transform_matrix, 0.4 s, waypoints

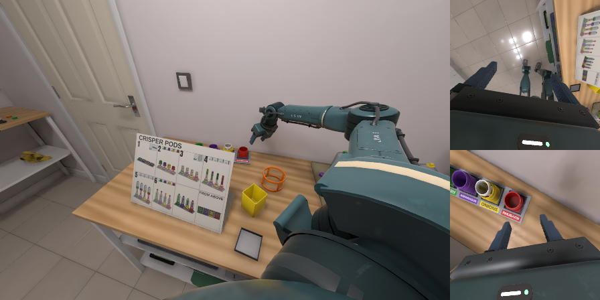R 485 -619 154, 40 -12 -91, -27 -96 1, 60. L 473 236 385, 0 0 -100, 0 -100 0, 110. Base. Head -41 36. Camera 95 -57 570, 61 -53 -58, -66 -75 0
right matrix: 0.877 -0.269 0.398 0.485 -0.240 -0.963 -0.121 -0.619 0.416 0.010 -0.909 0.154; gripper: 0.060
left matrix: 1.000 0.000 -0.001 0.473 0.000 -1.000 -0.001 0.236 -0.001 0.001 -1.000 0.385; gripper: 0.110
base: 0.000 0.000 0.000
head: -0.716 0.625

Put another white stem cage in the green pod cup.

right matrix: 0.963 0.138 0.229 0.357 0.136 -0.990 0.027 -0.680 0.231 0.005 -0.973 0.171
left matrix: 1.000 0.000 0.000 0.473 0.000 -1.000 0.000 0.236 0.000 0.000 -1.000 0.385
head: -0.718 0.625
